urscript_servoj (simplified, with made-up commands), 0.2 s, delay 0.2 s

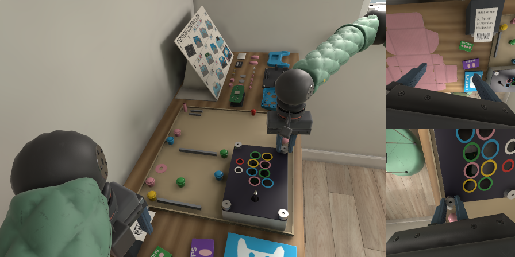R joints 85 45 -87 123 -93 92 -35, 630 -116 873, 0 0 -100, 92 39 0, 21. L joints 106 62 -94 105 100 -98 43, 742 393 1044, 0 0 -100, 0 -100 0, 110. Torso joints 553. Base. Camera 514 461 1447, 46 -61 -65, -84 -52 -11
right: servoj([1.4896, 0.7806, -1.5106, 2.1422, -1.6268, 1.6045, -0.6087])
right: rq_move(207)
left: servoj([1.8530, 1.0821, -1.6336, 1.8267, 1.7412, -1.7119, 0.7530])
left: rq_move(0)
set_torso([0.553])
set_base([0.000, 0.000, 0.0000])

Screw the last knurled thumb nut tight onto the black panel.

right: servoj([1.4840, 0.7803, -1.5003, 2.1423, -1.6252, 1.6107, 0.2638])
right: rq_move(255)
left: servoj([1.8525, 1.0817, -1.6304, 1.8256, 1.7421, -1.7152, 0.7529])
set_torso([0.551])
